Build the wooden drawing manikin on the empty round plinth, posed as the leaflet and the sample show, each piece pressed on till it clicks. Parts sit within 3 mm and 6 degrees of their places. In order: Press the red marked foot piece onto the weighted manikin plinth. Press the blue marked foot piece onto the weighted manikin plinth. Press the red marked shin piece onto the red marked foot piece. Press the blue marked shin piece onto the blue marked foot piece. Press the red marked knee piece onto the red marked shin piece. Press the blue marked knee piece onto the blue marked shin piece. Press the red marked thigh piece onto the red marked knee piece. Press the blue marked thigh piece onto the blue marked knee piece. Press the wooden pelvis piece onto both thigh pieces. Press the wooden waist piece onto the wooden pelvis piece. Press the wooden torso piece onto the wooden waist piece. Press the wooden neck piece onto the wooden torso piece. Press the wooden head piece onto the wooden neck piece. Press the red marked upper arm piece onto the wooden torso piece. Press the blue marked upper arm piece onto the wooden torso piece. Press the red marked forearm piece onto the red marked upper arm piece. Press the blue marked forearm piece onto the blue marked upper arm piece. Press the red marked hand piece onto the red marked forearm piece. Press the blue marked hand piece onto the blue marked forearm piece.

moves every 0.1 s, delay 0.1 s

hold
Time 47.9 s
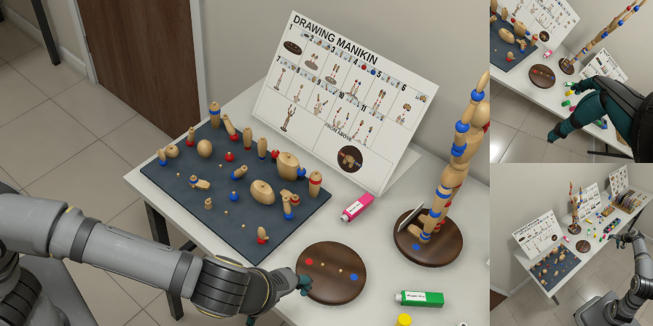C549 R508705355500600500582500557081t513490603i520589604m505590605e413647356

hold
Ri501500500
Rm501500500
Ri502500500m502500500
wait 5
B504498502
B513491509
B525483518
B537476525
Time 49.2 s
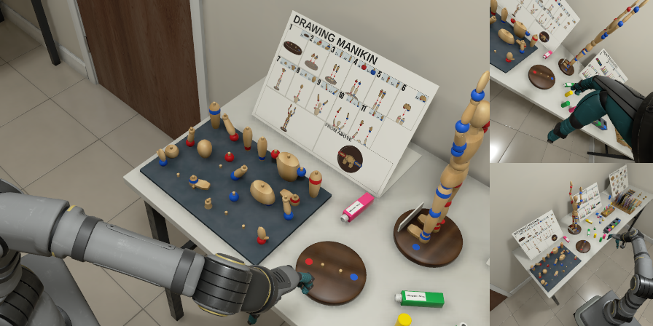C549 R511704357500600500581500558081t513490603i520589604m505590605e419647357

B546471530
B550468533
R501500500 B549468533
B545471531
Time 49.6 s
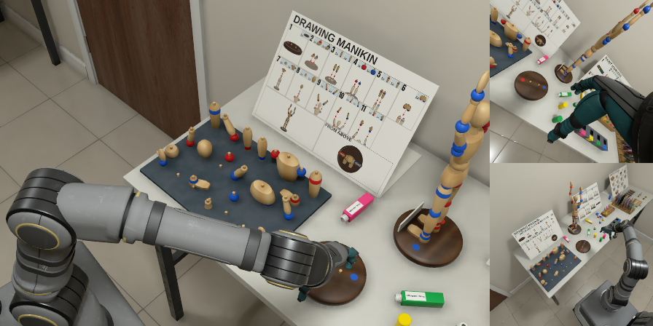C549 R534705369500600500576500565081t513490603i520589604m505590605e442647361

B538476526
B527483518
B514491509
hold
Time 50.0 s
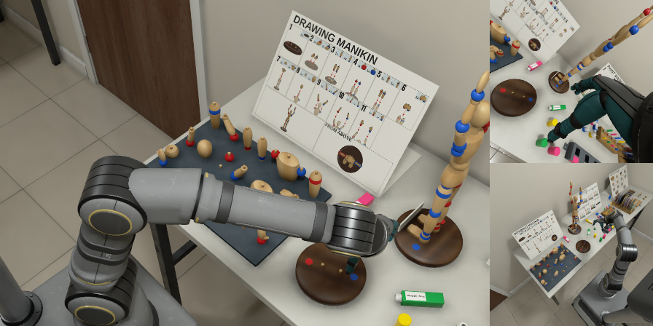C549 R550705380500600500571500570081t513490603i520589604m505590605e456647365

hold
hold
hold
hold
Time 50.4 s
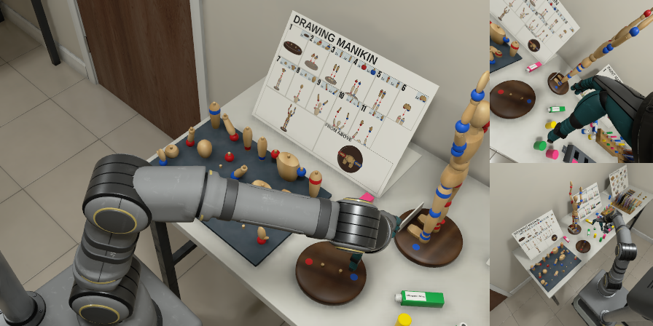C549 R549705380500600500571500570081t513490603i520589604m505590605e456647365

R500503500e500503500
R500510500e500510500
R501519500e500518500
R501527501e501523500
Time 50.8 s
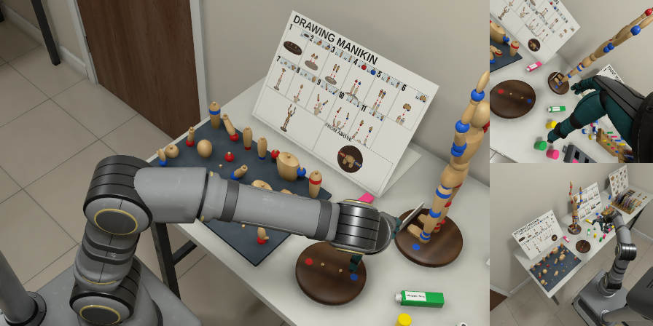C549 R549707380500600500571500570081t513490603i520589604m505590605e456650365

R501530501e501525500
R500527500e500525500
R500525500e500525500
R500522500e499524500
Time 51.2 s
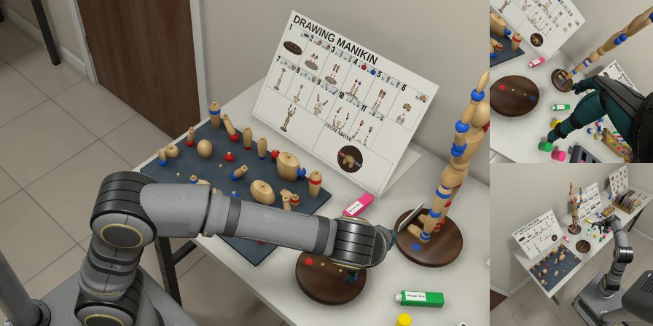C549 R549717380500600500571500570081t513490603i520589604m505590605e456659365

R500517501e499523500
hold
hold
hold
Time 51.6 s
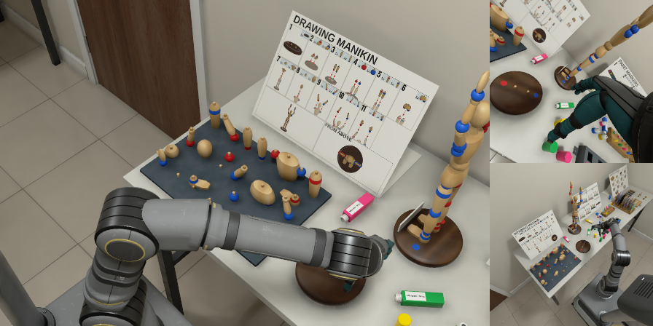C549 R549723380500600500571500570081t513490603i520589604m505590605e456665365

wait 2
R501500500
R500498502500501500500t500503501i500494501m500496500
R498492509500503501500t500509501i500488501m500491500
R495490519500507502500t500511501i500486501m500488500
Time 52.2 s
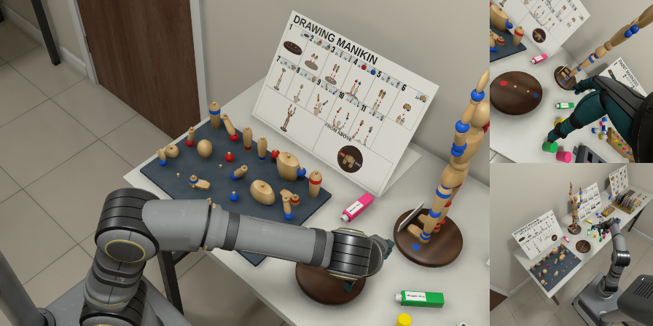C549 R549722381500600500572500569079t513493604i520583605m505586605e455665365

R491497535499513503500t500512500i500488500m500488500
R488508546499517504500t500511500i500489500m500488500
R486517552499520505500t500511500i500489500m500488500
R487520550499521505500t500513500i500494500m500488500
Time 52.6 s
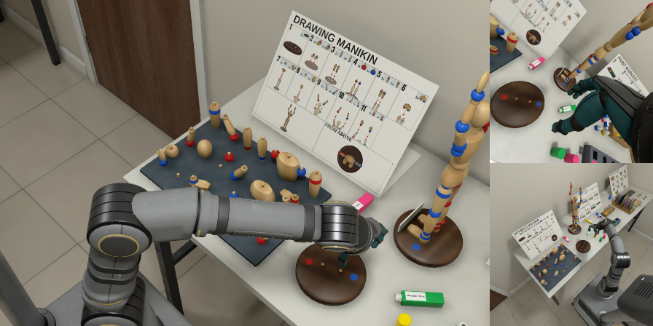C549 R546722394496600500582504557053t513505605i520569606m505573605e451664368

R488521547499522505500t500506500i500495500m500495500
R489521545499522505500t500504500i500497500m500495500
R489521543499522505500i500499500m500499500
R489521542499522505500t501514497i499493498m500492498
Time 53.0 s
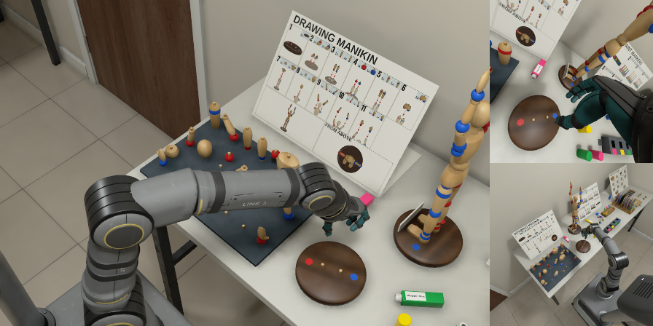C549 R541730411489599500594511533037t513514605i520563606m505564605e452664372

R489520542499522505500t500502500i500499500m500499500
R489521542499522506500
R489521543499522505500
R489522543499522505500t500498500
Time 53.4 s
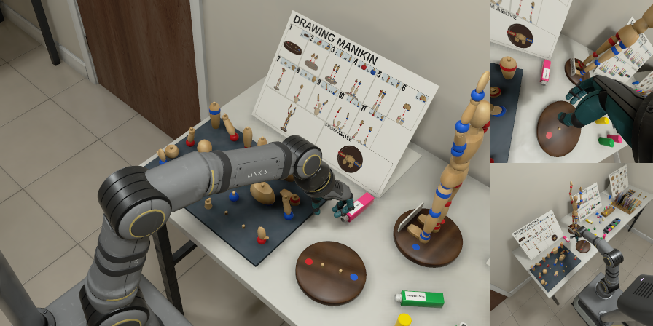C549 R537738426482598502598518506031t513518604i520561605m505562605e458667379

R488524545499522505500
R487527545500521505500
R486532544500520505500
R486534539500518504500
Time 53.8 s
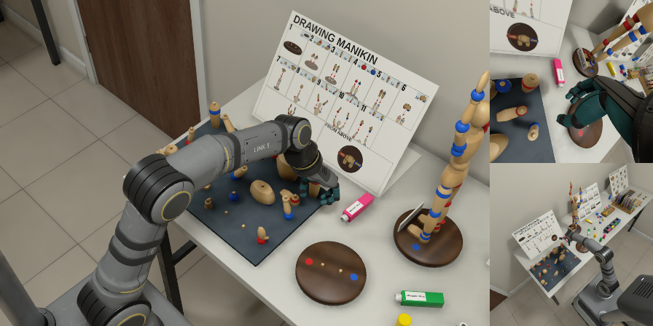C549 R532747443477597507595524479033t513517604i520562606m505562605e465673391

R488532527499513503500
R491525515500508502500
R495514505500504501500
hold
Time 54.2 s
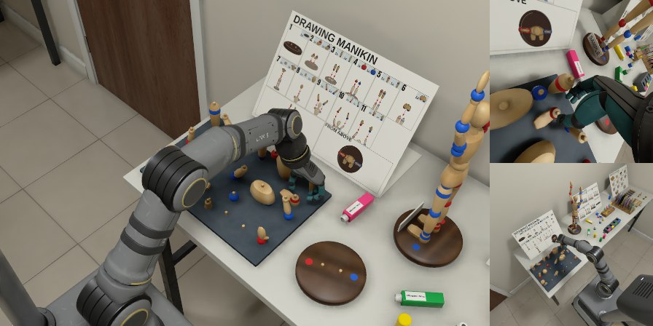C549 R528758452474596510589527464033t513517604i520562606m505562605e468679398

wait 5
R501499500
hold
hold
hold
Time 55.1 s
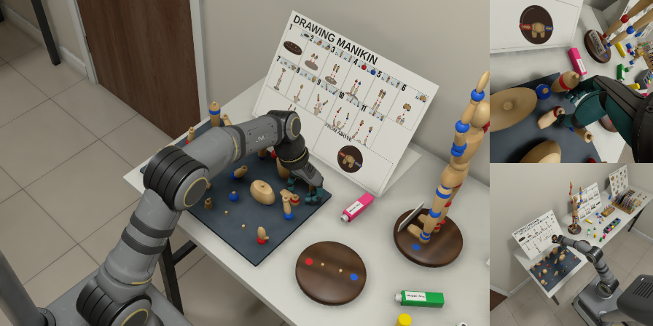C549 R528758452474596510589527464033t513517604i520562606m505562605e468679398

R498507499
R495514499501500500500
R494518500
R495516501
R497510500
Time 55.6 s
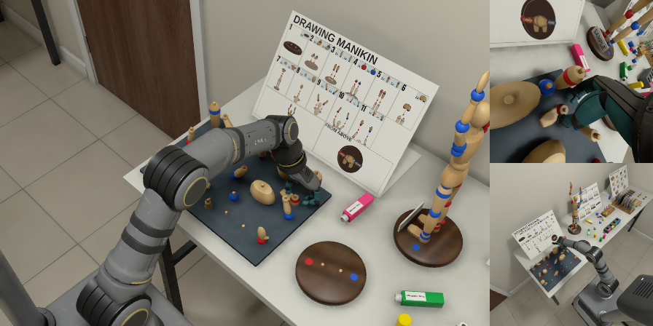C549 R526764453475596511589528464033t513517604i520562606m505562605e468679399

hold
hold
Rt500502500i500497500m500497500
Rt500505500i500495500m500495500
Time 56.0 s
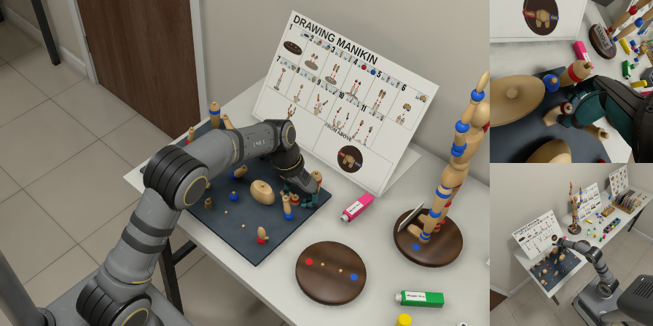C549 R526764453475596511589527464032t513517604i520561605m505562605e468679399

Ri500495500m500495500
Rt500504500i500494500m500495500
Rt500504500i500494500m500495500
R500501500i500494500m500495500
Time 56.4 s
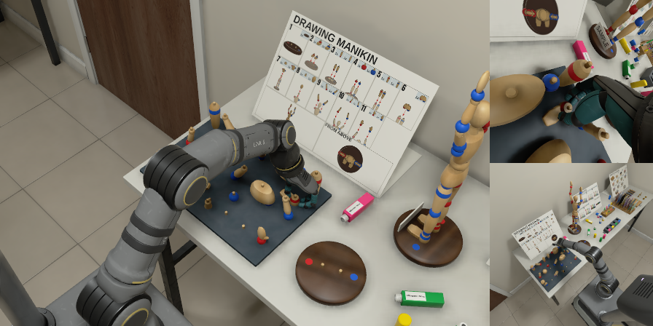C549 R525764452475596511589527464021t513522604i520555606m505555605e468679399

Rt500503500i500494500m500495500
Rt500504500i500499499m500500499
Rt500505500
Rt500506499
Rt500507500
Ri499500500
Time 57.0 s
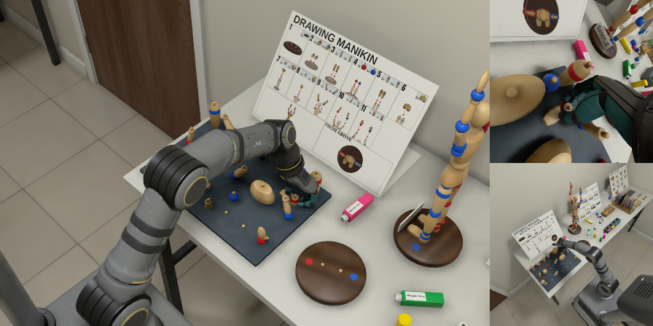C549 R525764453474596511589528464019t513524606i520554605m505555605e468680399

Rt500507499
Rt500505499i499499500
Rt501509497i500497499m500497499
Rt501510497i500496499
R501500499m500496499
R501491499500498500500
R501481499500494500500
R502471498500488500500t500508498i499496499
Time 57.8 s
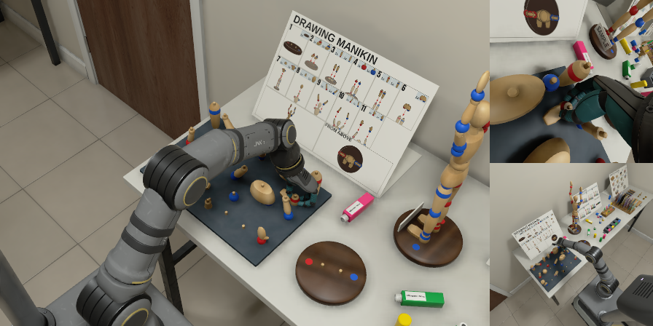C549 R525762452474596510590528466017t513525605i520554605m505555605e467678398

R502469497500482500500
R502470494500479500500
R503474492500478500500
R503477489500478500500
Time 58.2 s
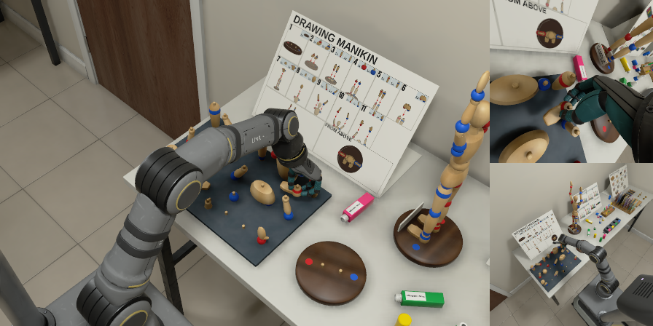C549 R526750450472596503596528492017t512525605i520554605m505555605e465674392

R505481486500478500500
R505484484500478500500
R505488482500478500500
R505491482500478500500
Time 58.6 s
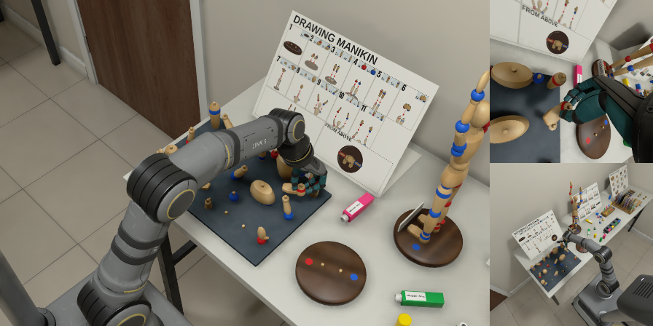C549 R528744444473596495594528519017t512525605i520554605m505555605e463671386

R506494481500478500500
R506497480500478500500
R506499480500478500500
R505501480500478500500
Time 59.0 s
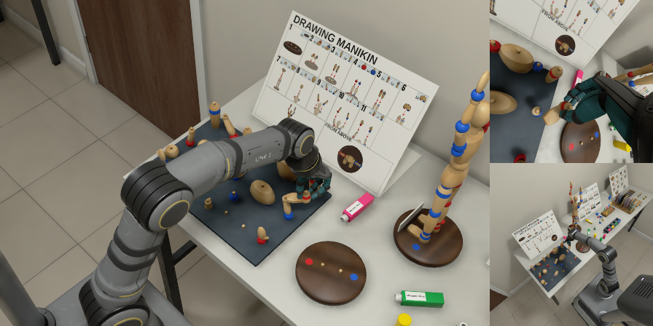C549 R529743437475596488587527542017t512525605i520554605m505555605e463669380

R505502481500478500500
R505503481500478500500
R506503481500478500500
R506504480500478501500
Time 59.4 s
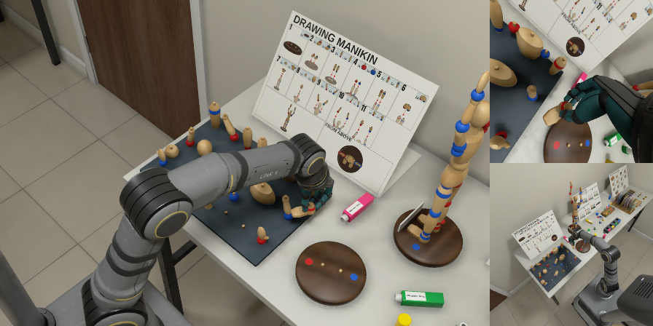C549 R531744430480596482572527564017t512525605i520554605m505555605e463668376

R505505480500478501500
R505505480500478500500
R505506480500478500500
R505506480500478500500
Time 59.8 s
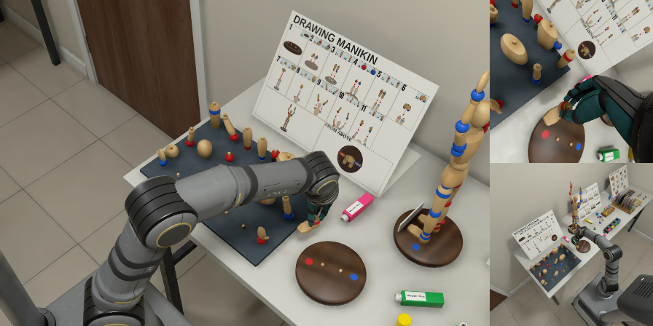C549 R533746422486596477548527583017t512525605i520554605m505555605e466669372

R506507479500478500500e511505487
R506508478500478500500
R506510477500478500500
R505514478500478500500
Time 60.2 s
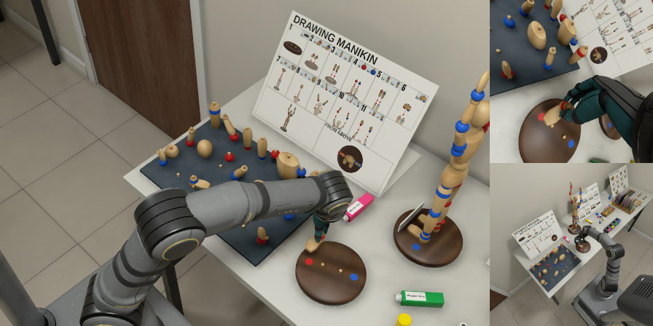C549 R535749415492596474527527592017t512525605i520554605m505555605e470671368

R505517479500478500500
R504520483499481500500
R503521489499485500500
R501515495
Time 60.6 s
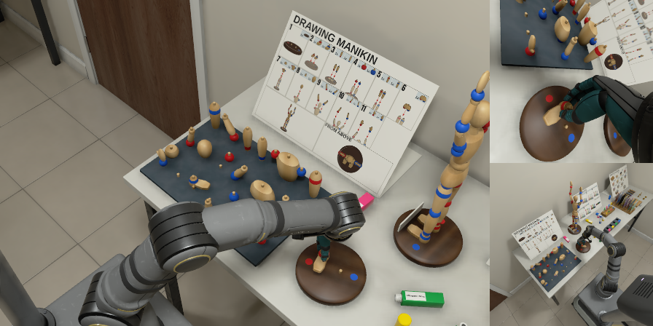C549 R537757408499596473502527596017t512525605i520554605m505555605e475674365

R501507498500497500500
hold
Rm500495498
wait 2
R499501500499499501500
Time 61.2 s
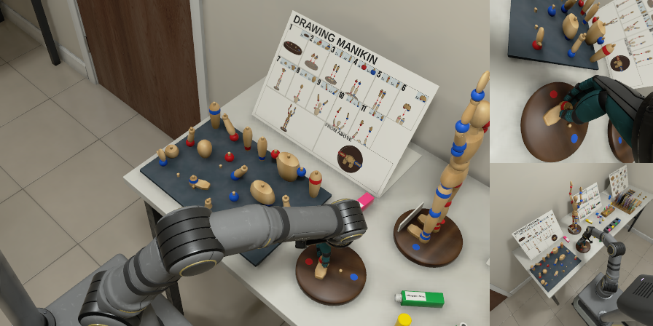C549 R537758408499596473501527596017t512525605i520554605m505555605e476674365

R499502500
R499503500
R500504500499500501500
R500505500
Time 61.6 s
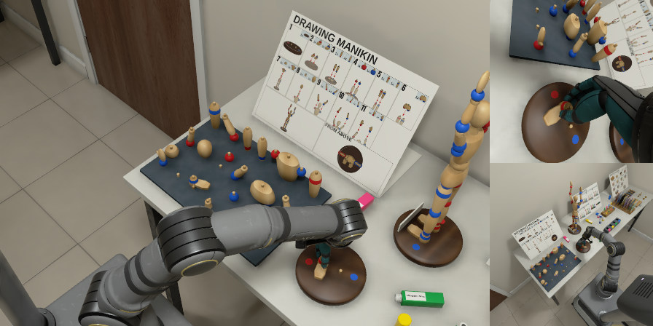C549 R537759408499596472500528596017t512525605i520554605m505555605e476675365

R500506500
hold
hold
hold
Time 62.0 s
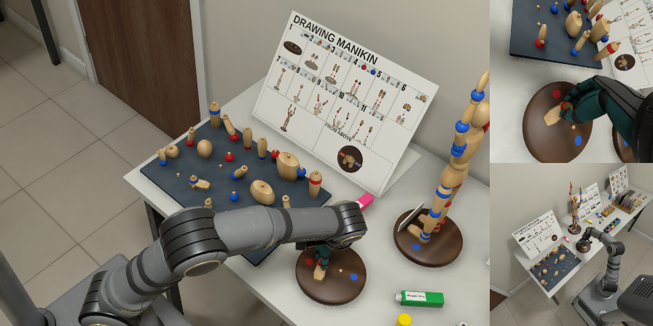C549 R537761408498596471500529596017t512525605i520554605m505555605e477675365

R501500500t501510498m499494498
R501502500t502516495i499493498m499491496
R501505500t502520493i499491497m499489495
R501506500
R501508500m500490496
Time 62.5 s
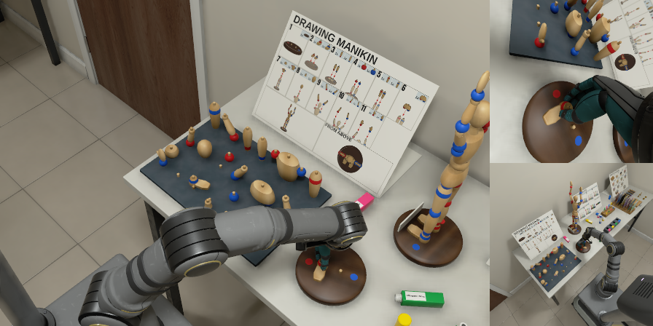C549 R537761408498596471500529596016t513525605i520552605m504554604e477676365

R501509500t502521493i499493498
R501500500i499494498
Rt502522492i498493498m500492497
hold
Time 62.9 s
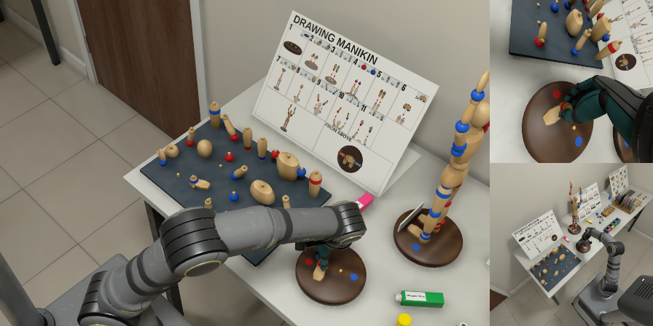C549 R537761408498596471500529596015t513525605i521552605m505554605e477676365

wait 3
Rt501519493
Rt500509498i499496499m500496499
Rt500499500i500501500m500501500
hold
Rt500499500i500502500m500502500
Rt500499500i500502500m500503500
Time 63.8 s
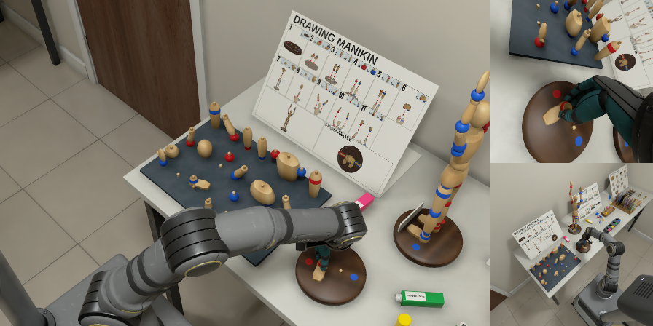C549 R537761408498596471500529596019t514523605i520554605m505556605e477676365

Rt500497500i500503500m500504500
Rt499493499i500506500m500505500
Rt499494499i500505500m500503500
Rt499497499i500503500m501501500
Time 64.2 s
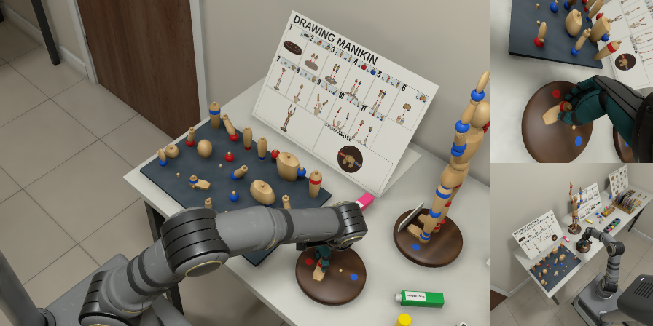C549 R537761408498596471500529596029t513518604i520560605m505560605e477676365

hold
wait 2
R500493502
R499484505t500499500i500501500m500502500
R493473514500498500500i500502500
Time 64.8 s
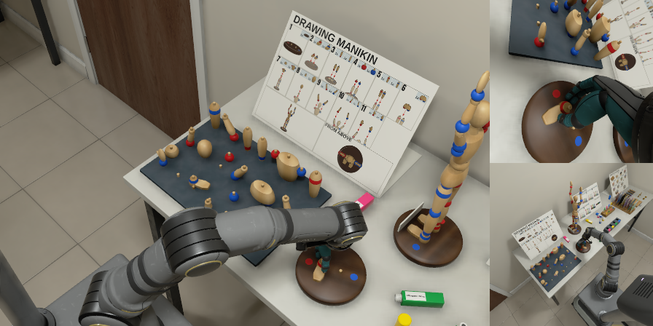C549 R537760408498596471500529596030t513518604i520560605m506560605e477675365

R485467523500495500500
R474468532500493500500
R463476537501492500500
R456485539501492500500
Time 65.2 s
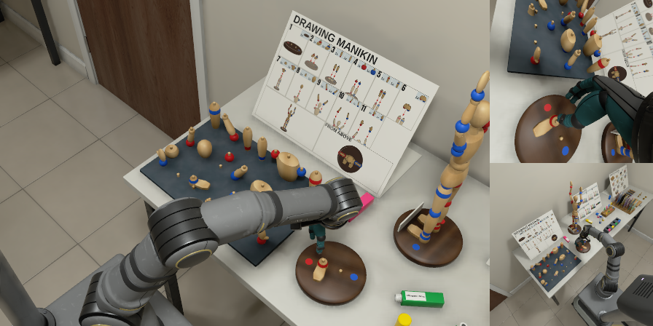C549 R531749417500596471494529596033t512517604i520562605m506562605e470671368

R453493539500491500500
R451498539500490500500
R450500539500489500500
R451500539501489500500
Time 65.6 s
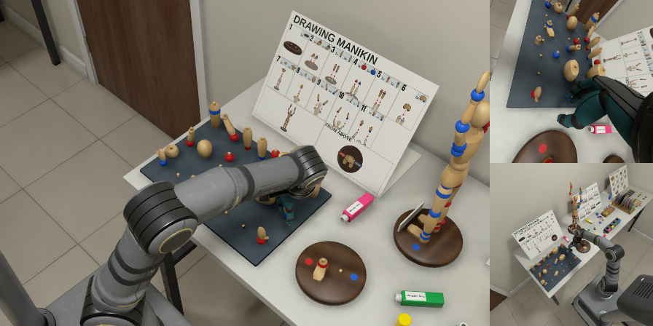C549 R513746432504596472483529594033t512517604i520562605m506562605e463668372

R451500539501489500500
R451500539501490500500
R450501539500490500500
R451501539501490500500
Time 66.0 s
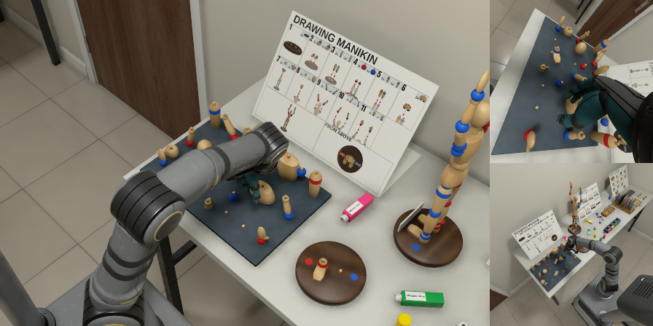C549 R495746446509596473470528591033t512517604i520562605m506562605e460667376

R452500539501490500500
R452501538501490500500
R451503538501490500500
R454511535501491500500
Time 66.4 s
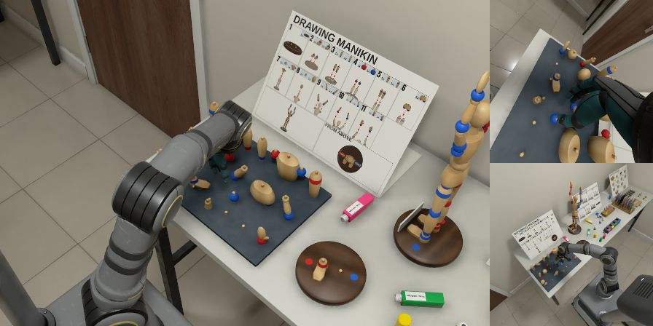C549 R477747460512596475459528587033t512517604i520562605m506562605e460669382

R458520530500493500500
R470526520500495500500
R484527509501496501500
R496520501
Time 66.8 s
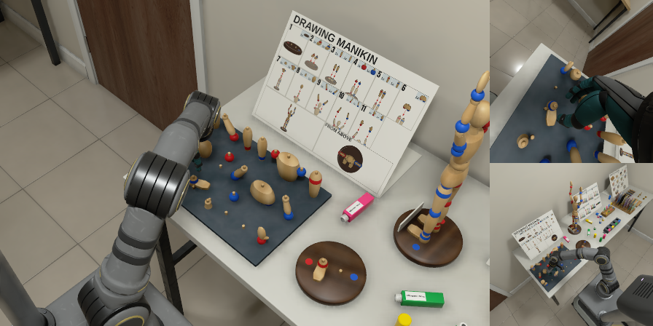C549 R464754471515596476452529583033t512517604i520562605m506562605e463672390

hold
hold
R501500500500500500500
hold
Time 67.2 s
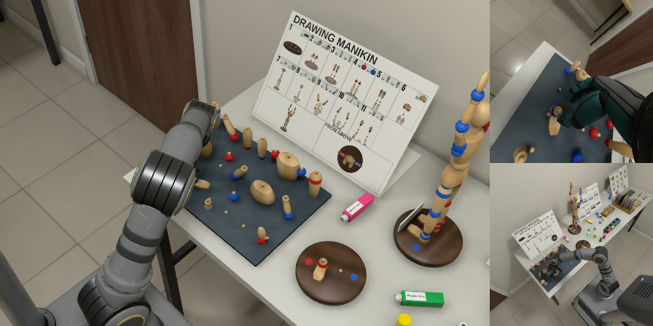C549 R463758471514596477450527582033t512517604i520562605m506562605e464673391

hold
R501504497
R502511495
R502516493
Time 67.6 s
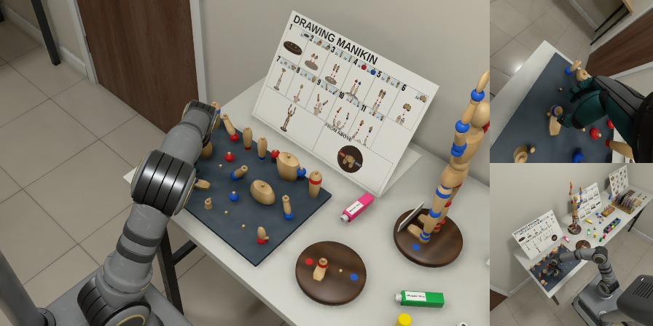C549 R463760470514596477450527582033t512517604i520562605m506562605e464673391

R503516494
R502512496
hold
hold
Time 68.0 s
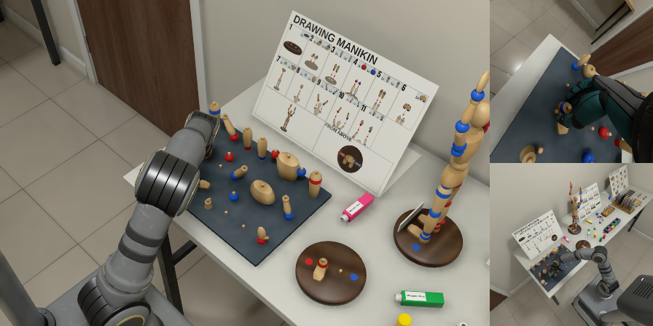C549 R464764469514596477450527583032t512517604i520562605m506562605e465674391

R501501499499500500500
Rt500504500i500496500m500496500
hold
Rm500496500
Rt500503500i500496500m500496500
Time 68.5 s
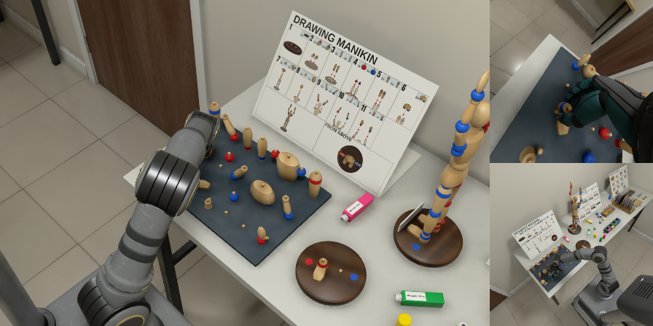C549 R464764468514596476450528582025t513521604i520559605m506558605e465674391

Rt500503500i500496500m500496500
Ri500496500m500496500
Rt500503500i500496500m500496500
Ri500496500m500496500
